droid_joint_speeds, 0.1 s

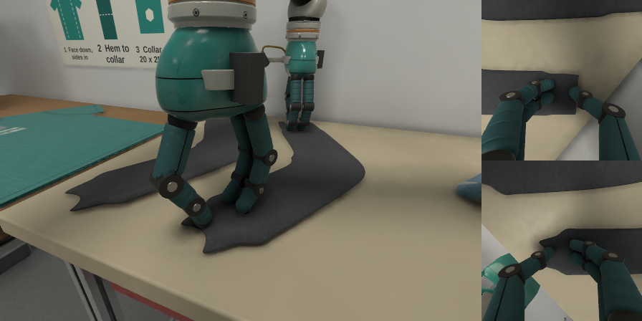R joints 113 18 -80 99 87 -84 134, 349 123 819, 0 1 -100, 88 -48 -1, 24, tips 0 -21 145, 12 20 146, -12 20 146. L joints 110 33 -83 45 -85 83 60, 662 109 817, 0 1 -100, 92 40 0, 23, tips 0 21 145, 12 -20 146, -12 -20 146. Torso joints 396. Base. Head 22 26. Camera 182 34 954, 84 33 -43, 37 -93 0

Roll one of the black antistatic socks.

[0.00, 0.00, 0.00, 0.00, 0.00, 0.00, 0.00, 0.81, 0.000, 0.000, 0.000, 0.000, 0.000, 0.000, 0.000, 0.000, 0.000, 0.00, -0.02, 0.00, -0.04, 0.00, 0.00, -0.02, 0.81, 0.000, 0.000, 0.000, 0.000, 0.000, 0.000, 0.000, 0.000, 0.000, -0.001, 0.000, 0.000, 0.00, 0.00, 0.00]
